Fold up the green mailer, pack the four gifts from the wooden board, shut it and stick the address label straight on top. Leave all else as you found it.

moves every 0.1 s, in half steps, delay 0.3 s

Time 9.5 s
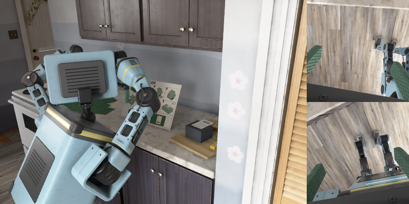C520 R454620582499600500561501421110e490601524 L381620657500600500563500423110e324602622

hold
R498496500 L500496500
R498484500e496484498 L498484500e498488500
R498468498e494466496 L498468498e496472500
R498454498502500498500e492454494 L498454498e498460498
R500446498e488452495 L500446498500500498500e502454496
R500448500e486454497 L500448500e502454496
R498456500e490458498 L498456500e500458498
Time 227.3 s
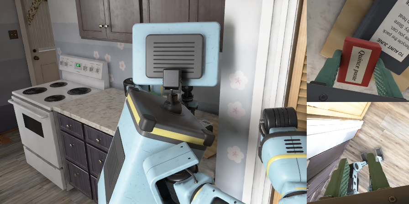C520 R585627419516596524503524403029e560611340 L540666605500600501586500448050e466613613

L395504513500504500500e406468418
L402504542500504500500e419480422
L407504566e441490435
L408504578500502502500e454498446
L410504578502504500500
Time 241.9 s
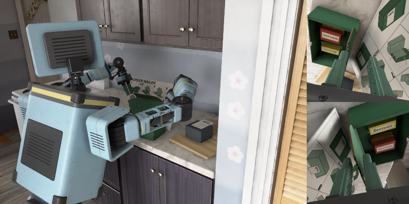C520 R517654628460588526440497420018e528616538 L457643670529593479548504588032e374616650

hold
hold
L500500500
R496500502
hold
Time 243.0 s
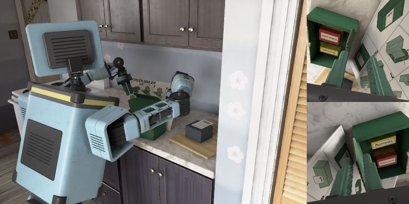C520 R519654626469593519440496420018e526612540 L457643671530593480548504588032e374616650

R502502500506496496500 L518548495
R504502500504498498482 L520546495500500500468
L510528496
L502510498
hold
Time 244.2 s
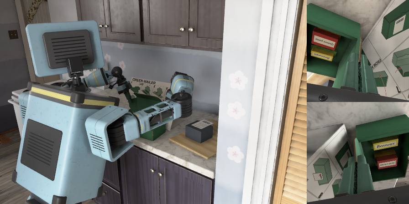C520 R519654625472593523443503418002e528612537 L458655664535593489538496592002e366623651

R485500485504554500500 L495502482500452496500
R483502485504556500500 L495502480500452496500
R483502487506556500500 L497502480500452496500
R481502487508556500500 L499504480500450494500
R479504487508556500500 L499504478502450492500
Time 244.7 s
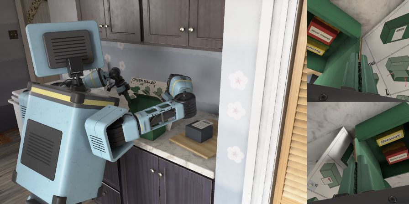C520 R516654623481593533420505440002e532610530 L457655661539592501510495599002e362624652

R478504489510556500500 L499506478502450492500
R478506491512556501500 L501508478502452490500e506496500
R478506493514556501500 L501508478503452488500
R476508493516556503500 L503510478503450486500
R476508495518556503500e491486516 L503512478505450484500
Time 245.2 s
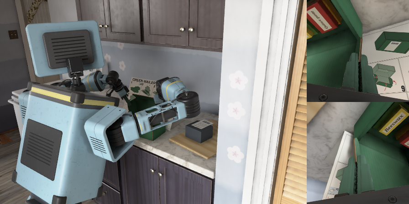C520 R510655620502589545401508489002e534606522 L457656655540589523464492593002e360624652

R476510495520556503500e489490524 L503512478505450482500
R476510497522556505500 L503514480503452480500
R478512499524554505500 L505514480503452478500
R480514499526552505500 L505516482505454476500
R484516495526536501500 L499518484511468478500
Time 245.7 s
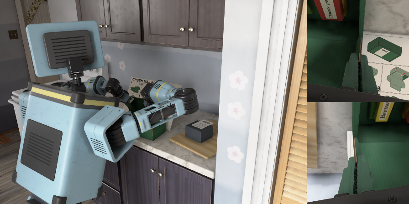C520 R504657618528580553409505540002e532603525 L458658649538580547426496567002e365625652

R488518489524518493500 L493522488515484481500
R493520486525506487500 L491524488519492483500e498508500
R495524486525502485500 L488526489523496483500e498494500
R497524486525500485500 L488528491523498485500e502492500
R497526486525500483500 L488530491525500485500e506492500
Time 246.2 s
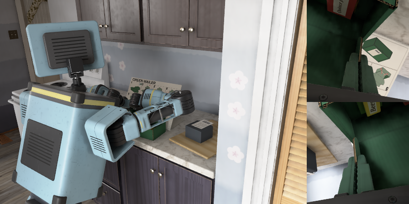C520 R499661617547565560425493566002e529608534 L459662644539564566411507545003e373631650

R499522488521498485500 L488526491521502489500e516474499
R494518492515498489500e487490519 L490522494514502493500e528444495
R496516494510498490500e462428542 L492520496512502495500e541422488
R502510496506498492500e462424536 L492514500508502498500e533438487
Re483464513 L494510502502500500500e514474495
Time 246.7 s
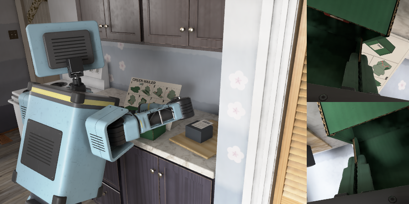C520 R497667614554541573422491562002e529616536 L457668642548541578413509549002e375627650

hold
hold
R500500500500500500500
hold
hold
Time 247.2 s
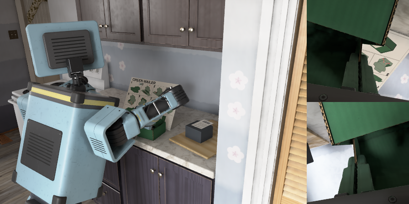C520 R497668613555535576421493561002e523605543 L456669641550534580414507550002e381615648

hold
R500500500500500500500
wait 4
R500500500500500502518
hold
hold
hold
R491496488500502502500
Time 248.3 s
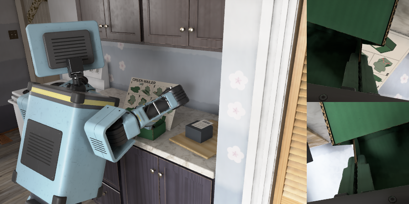C520 R497668613555535576421494560009e523605543 L456669641549534580414508550002e381615648

R474482461500502504500e496490500
R482476447490496506500
R522480459469484513500
R555486468453474520500
R559484475453468522530e549462344
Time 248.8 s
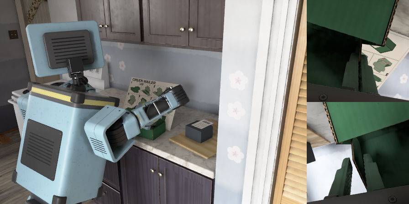C520 R494667609555536575421492561020e523604543 L456669641549534580414508550002e381615648

R545480486463466516500
R534478498474462509500e504462414
R532480501476460507500e489452439
R530478501478460505500e484454457
R526476505484462503500e491474470
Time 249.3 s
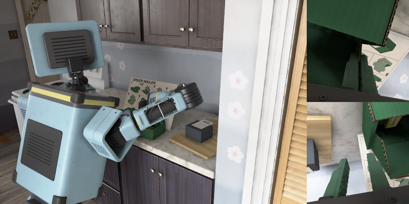C520 R505662601530567567410498543037e533592511 L456669641549534580414508550002e381615648

R522478509488464501500e505504478
R520482509490464502500e515528485
R520482509490462502500e518540491
R515486517490462508540e520550509
R502498536485464525540e520564539
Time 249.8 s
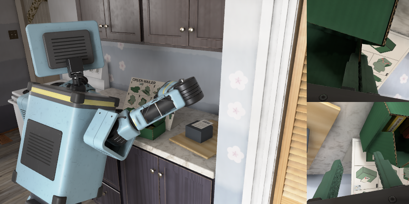C520 R512656602504579561400498509050e531585500 L456669641549534580414508550002e381615648

R490508554482466541540e515570575
R483512559482468547529e500560594
R484508553486474543500e490548592
R484508545488480540500e484544585
R486508541488484536500e480550585
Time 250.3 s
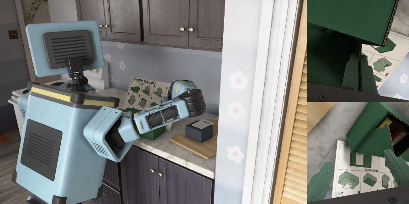C520 R515654609470583547405479477088e536600508 L456669641549534580414508550002e381615648

R488506544486484535500e466546591
R474508551488486534500
R445514564491488526500
R421524571493492518500
R407522572
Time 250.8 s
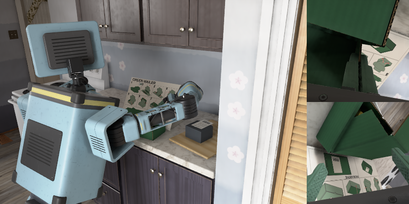C520 R511656622433569527426443465103e531613532 L456669641549534580414508550002e381616648

R417526558
R446530538
R475538519
R494538508
R500534502
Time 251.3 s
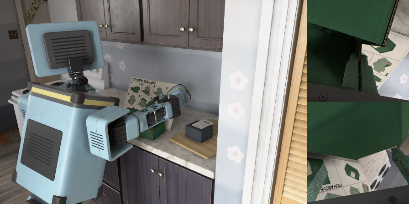C520 R491661640422560519438431463103e515621555 L456669641549534580414508550002e381615648

hold
hold
hold
hold
hold
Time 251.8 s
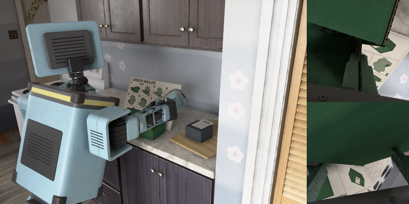C520 R487669642422560520437431463103e513626557 L456669641549534580414508550002e381615648

R502502500
hold
hold
hold
L500500500500500500500
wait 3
L500500502500500500518
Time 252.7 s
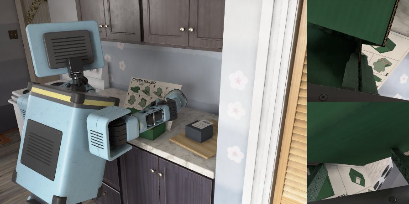C520 R488669642423560520437431463103e513626557 L456669641549534580414508550002e381615648

hold
hold
hold
L494498490498500500500e504490498
L478488463496500500500e521460489
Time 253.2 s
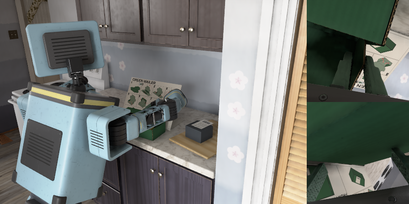C520 R488669642423560520437431463103e513626557 L456669642549534580414507550020e381615648

R500500500 L460478456490502508500e500444492
L446478496469510527500e413428512
L441474529450518540480e345422517
Re500502502 L447454520446518534500e346430503
L470428491451514520500e393438485
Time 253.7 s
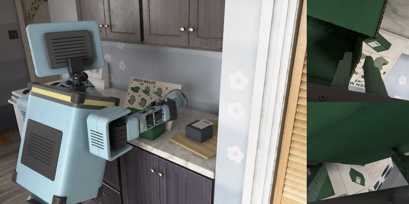C520 R488669642422560520437431463103e513626557 L450666635549542576414506551020e382609647

L506432460460508510500
L539446440470504503500
L565470431476502497500e563478489
L583486430480502493500e585486488
L595490434488500491500e599490482
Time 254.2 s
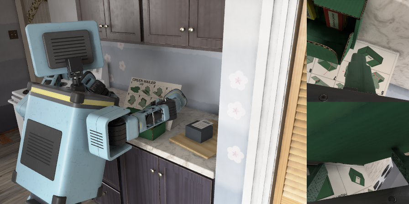C520 R488669642422560520437431463103e512626557 L443652634543579544419512558000e353591647

L592490448494500492500e593494478
L555494470498500494500
L516498491
hold
hold
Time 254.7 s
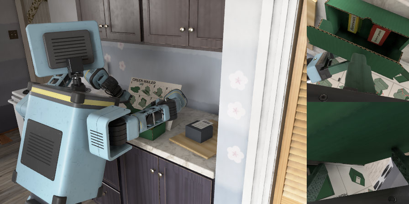C520 R488669642422560520437431463103e512626557 L466648618548581534421524556000e375587642

hold
L500504500
R498504498504500498500 L498514500
R496504496506500494500 L498524498502498498500
R496506496508502492500 L498530496504498496500
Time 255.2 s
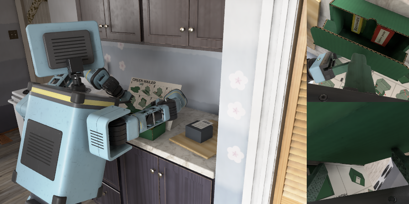C520 R488669642422560520437431463103e513626557 L466648617549580534421524556000e377587641

R496506496508502494500 L498532496506498496500
R498504496506500496500 L498536500508498494500
L502540506512496493500
L506542510512496491500e526524499
L509542512512496491500e526520499
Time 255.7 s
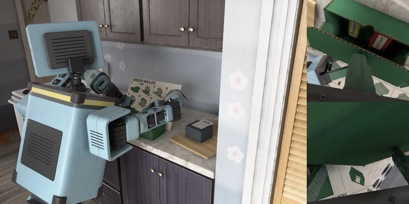C520 R487670641425562524434436460103e517625553 L466655617550578538421524556000e379590642

L515536521510496494500
L519532527506498496500
L524522535
L524516537
L517506527
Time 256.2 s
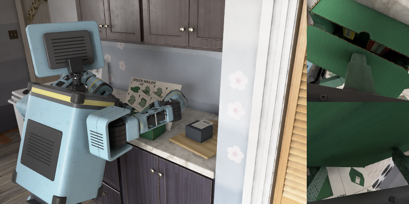C520 R487671641426562525434437460104e518625552 L468665620554569547421524556000e385596642

L507502512500498500500
hold
hold
R496506498506500496500 L500506502
R496510496512500491500 L500514502e504506500
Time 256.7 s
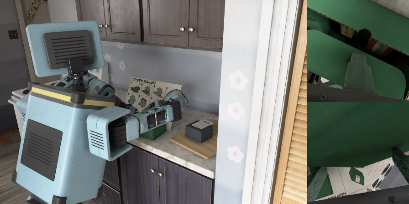C520 R487670641426562525434437460103e518625552 L472668626555569548421524556000e386600643

R496514494515500489500 L500518502e504506500
R498514494515500489500 L500516502
R498514496511498488500 L498512500
R496514496509498488500 L498510498
R496514496508498490500 L498506498
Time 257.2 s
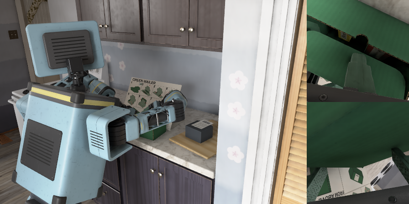C520 R487671641429564531430444455103e521624549 L471671625555569548421524556000e386601643

R498514496506498490500 L494502494
R500512498504498492500 L479488483502502502500
R500510498502498494500 L461472476502502504534e486470497
R498516496501496488500 L455466480506506508500
R496524496499492480500 L455468486509514514500
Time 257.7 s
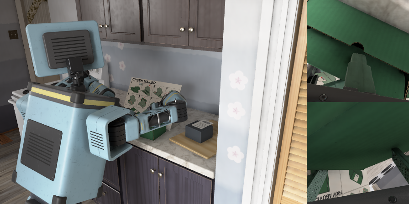C520 R486673640434567535427454450103e523623545 L470674623555569548421524556000e387603644

R496526498499492480500 L458468502517526523500
R498528498497494484500 L459470520523536529500e448442496
R498528500495494488500 L463470530527544533500e440442493
R498526500494496490500 L462470534528548535500e438446489
R498520498 L462472538530550535500
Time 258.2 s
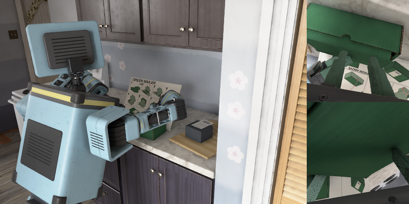C520 R486677639441574532424463446103e523621546 L458665621552571547428507569034e380593643

L466472537529546531500e438478497
L479484521517528521500e462500504
hold
hold
hold
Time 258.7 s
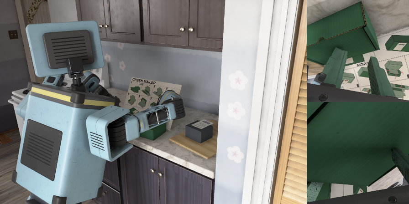C520 R486680639444578529424465446103e521621549 L448658630548575544466469589034e364581641

R498470498 L471498511490474504500
R498432498 L443498519478446509500
R500408496500498496500 L433496521471436511500e480484493
R501420480498496496460 L433498519471434513500
R505442442500492494460e528450451 L433496519471436513500
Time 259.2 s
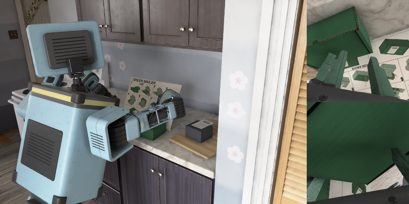C520 R485676639444578528424465446103e521620548 L444657632540579546457472586034e361582642

R506468400498488492460e546456422 L435498517471436513500
R507480378498484490460e546460410 L435496515471434513500
R508484372499482488460 L435496513471434513524e465526514
R508484374499482488471 L435496515471436511500e459534516
R508486374497482488500 L435500515471436513500
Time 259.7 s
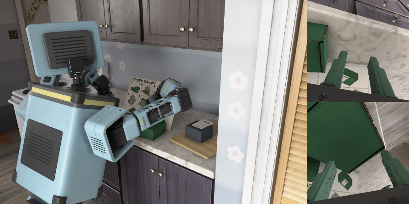C520 R486660624447581524426469441065e527606538 L426656637505593537416484551034e355580641

R508484372497482488500 L437500513471436513500
R510484372496482490500 L442500509471436513500
R510484372496482490500 L442500509471436513500
R508484374497484488500e505500396 L441500511471436511500
R508484374497484488500e499506396 L443500511471438511500e450520496
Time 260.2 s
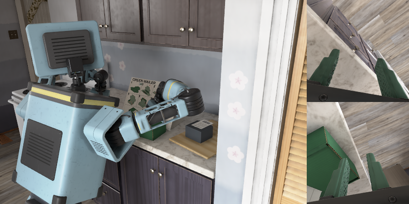C520 R488655589454587515433477430029e536599511 L408655640481598505402481498058e344586644

R508482372497482488500e495520394 L445498512471438511500
R510482372497482488500e489528391 L447498512471436513500
R509486382496484490500 L451500512473440513500e450546498
R505492428496488494500 L470500509484464507500e464538498
R501496476
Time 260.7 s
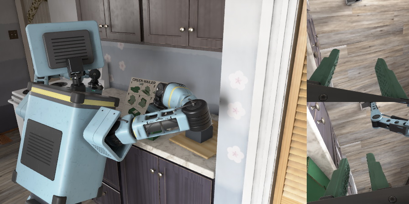C520 R490650555462592508442483420029e536601481 L392655643480592466422464449058e331593643

hold
hold
hold
hold
R498500498 L498500500
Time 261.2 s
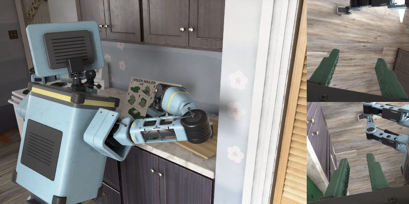C520 R490648542465594504447484417029e534606468 L387655645485587453436455437058e323599643

L498500498
hold
hold
hold
B501499498
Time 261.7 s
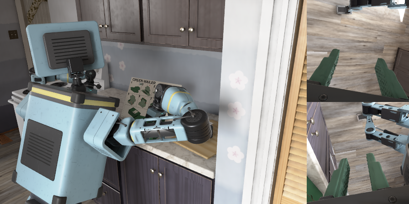C520 R490649542465594503447483417029e534606468 L387655644485587453436455437058e323599643

B504497490
B508494479
B512490468
B516486459
B519482450
B522480442
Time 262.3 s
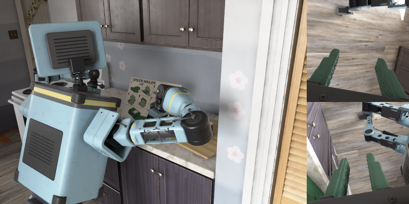C520 R493648539465594505444483419029e534606464 L395655645483587454433455440058e329599646

B524478435
B526476429
B527474425
B528473423
B529473422
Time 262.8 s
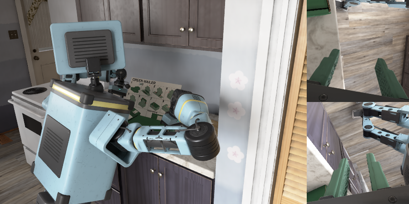C520 R511648521467594512428483433029e535606441 L437655646473587458422455456058e369599659

B529473422
B528474423
B526475427
B525477432
B523479438
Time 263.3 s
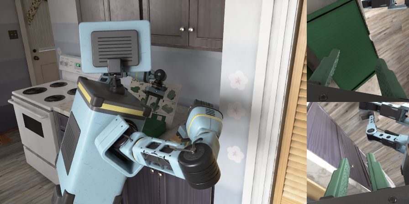C520 R527649490472594521411483457029e526606407 L493655631462587468413455481058e432599664

B520482446
B517485454
B514488464
B510491474
B506495485
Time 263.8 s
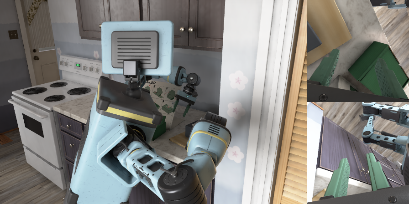C520 R533649463478594528404483479029e512606381 L533655608456587478411455502058e484599654

hold
hold
hold
hold
hold
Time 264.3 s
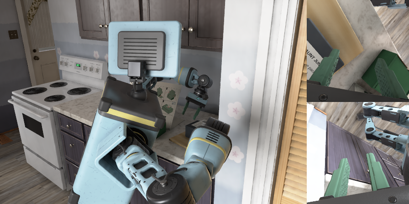C520 R533649455480594529402483486029e505606373 L543655600454587481411455508058e501599647

L543504530500472506500
L583508560499444512500
L601510573499434516500
L601510573499434514500
L593510566499438512500
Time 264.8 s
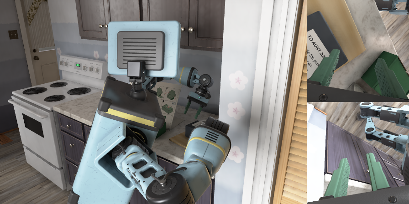C520 R533648455480594529402483486029e506606373 L549655604455586474412453495058e501600647

L585508560501442512500
L564506545502458508500
L531504521500480504500
L508502504500494500500
hold
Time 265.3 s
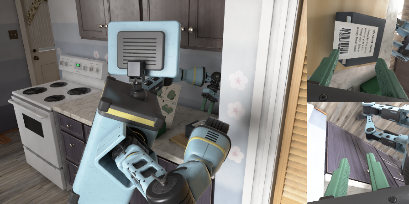C520 R533648455480594529402483486029e506606373 L574658622466581452435443450058e515605640

hold
L494524490
L487548479502502500500e485506511
L483554475e487508511
L485544475
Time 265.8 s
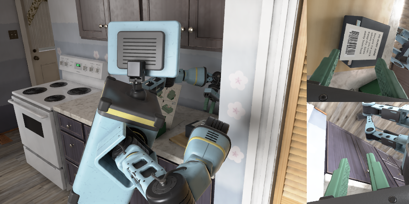C520 R533648455480594529402483486029e506606373 L576659623468581450438443447058e517606638

L485540477
L487532481e485520513
L492518490
L498506496
hold
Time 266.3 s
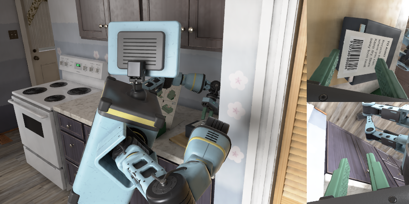C520 R533648455480594529402483486029e506607373 L571671616468581451437443447058e514608641

hold
L500488500
L500474500
L498468500
L498470500
L500482500
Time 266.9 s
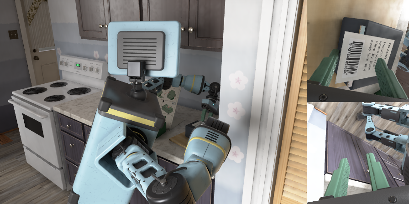C520 R533649455480594529402483486029e506607373 L571672615468581451437443447058e513610643

L502494500500500500460
L506504504500502500460
L510508508500502500460
L508506506500500500464
hold
